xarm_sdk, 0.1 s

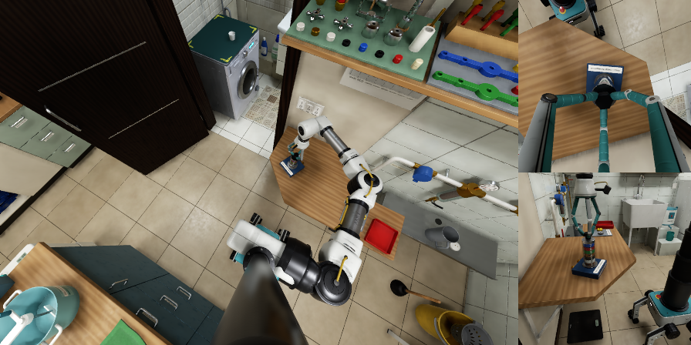R 587 65 963, 1 0 -100, 78 62 1, 24, tips 0 -19 195, 15 10 197, -17 7 197. Base. Camera 29 22 1977, 31 18 -93, 48 -88 0
arm.set_servo_cartesian([587.3, 64.5, 962.7, 179.5, 0.2, 128.7])
arm.set_gripper_position(118)
arm.move_thumb(0.0, -19.4, 195.2)
arm.move_index(15.2, 9.7, 197.1)
arm.move_middle(-16.8, 7.4, 197.1)
base.move(0.0, 0.0, 0.0)

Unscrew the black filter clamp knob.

arm.set_servo_cartesian([586.5, 64.8, 964.6, 179.7, 0.1, 128.7])
arm.set_gripper_position(150)
arm.move_thumb(0.0, 0.6, 188.3)
arm.move_index(-11.8, -10.3, 184.1)
arm.move_middle(14.2, -6.6, 184.1)
